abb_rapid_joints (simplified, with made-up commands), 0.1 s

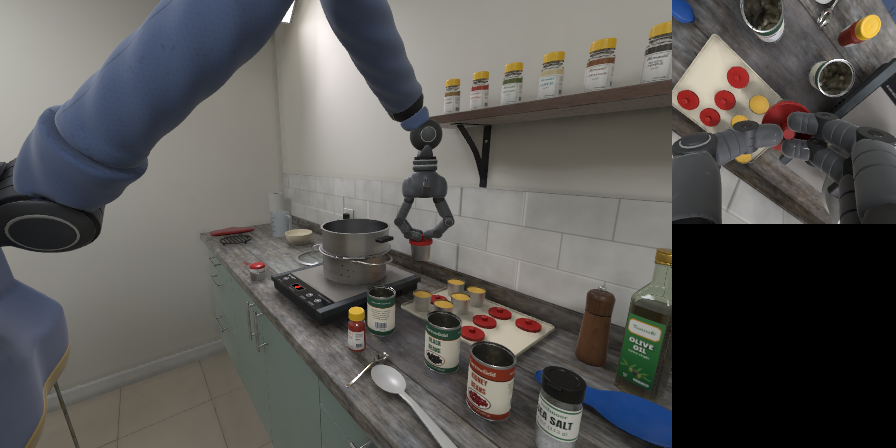R joints 38 141 -75 96 -62 35 8, 46 -990 251, 0 -1 -100, 62 78 0, 1, tips 0 -13 157, 15 13 160, -15 8 159. Torso joints 701. Base. Camera -575 -478 468, 90 -38 -22, -40 -92 -3
MoveAbsJ [37.9,141.0,-75.0,95.8,-61.6,34.6,8.1], v10, fine, tool0;
g_MoveTo 0.9;
Set_thumb [0.0,-12.9,157.4];
Set_index [15.2,12.6,159.8];
Set_middle [-15.2,8.4,159.0];
Set_torso [701.2];
Set_base [0.0,0.0,0.0];

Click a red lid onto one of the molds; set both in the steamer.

MoveAbsJ [33.6,141.4,-70.1,95.5,-62.0,38.2,1.9], v300, fine, tool0;
g_MoveTo 0.0;
Set_thumb [0.0,-10.3,156.1];
Set_index [15.2,8.9,158.8];
Set_middle [-15.2,7.6,158.4];
Set_base [-0.1,-0.1,0.0];
